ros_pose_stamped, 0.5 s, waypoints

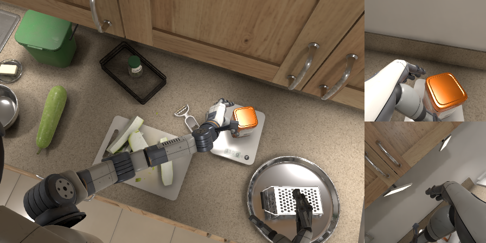R 498 -48 457, -1 99 -14, 99 3 13, 96, tips 15 -12 123, 21 106 124, 4 106 125, -13 107 122, -28 104 102. L 634 269 129, 63 -21 -75, -32 -95 0, 96, tips 15 10 124, 21 -102 126, 4 -104 125, -13 -104 122, -27 -99 105. Camera 231 -29 1281, 19 30 -93, 89 -46 4
right_pose: {position: {x: 0.4983, y: -0.0483, z: 0.4568}, orientation: {x: -0.497, y: -0.570, z: -0.490, w: 0.435}}
right_gripper: {position: 0.0960}
right_thumb: {thumb_x: 0.0149, thumb_y: -0.0120, thumb_z: 0.1231}
right_index: {index_x: 0.0211, index_y: 0.1056, index_z: 0.1242}
right_middle: {middle_x: 0.0039, middle_y: 0.1063, middle_z: 0.1253}
right_ring: {ring_x: -0.0125, ring_y: 0.1067, ring_z: 0.1216}
right_little: {little_x: -0.0281, little_y: 0.1043, little_z: 0.1022}
left_pose: {position: {x: 0.6340, y: 0.2695, z: 0.1289}, orientation: {x: 0.923, y: -0.151, z: 0.348, w: 0.056}}
left_gripper: {position: 0.0960}
left_thumb: {thumb_x: 0.0149, thumb_y: 0.0099, thumb_z: 0.1236}
left_index: {index_x: 0.0211, index_y: -0.1015, index_z: 0.1256}
left_middle: {middle_x: 0.0042, middle_y: -0.1037, middle_z: 0.1255}
left_ring: {ring_x: -0.0130, ring_y: -0.1042, ring_z: 0.1218}
left_little: {little_x: -0.0269, little_y: -0.0990, little_z: 0.1050}

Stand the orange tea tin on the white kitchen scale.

right_pose: {position: {x: 0.4983, y: -0.0484, z: 0.4566}, orientation: {x: -0.497, y: -0.569, z: -0.490, w: 0.435}}
left_pose: {position: {x: 0.5740, y: 0.2769, z: 0.2067}, orientation: {x: 0.923, y: -0.152, z: 0.349, w: 0.057}}
left_thumb: {thumb_x: 0.0149, thumb_y: 0.0099, thumb_z: 0.1242}
left_index: {index_x: 0.0212, index_y: -0.1036, index_z: 0.1255}
left_middle: {middle_x: 0.0043, middle_y: -0.1043, middle_z: 0.1252}
left_ring: {ring_x: -0.0129, ring_y: -0.1035, ring_z: 0.1213}
left_little: {little_x: -0.0273, little_y: -0.1021, little_z: 0.1030}
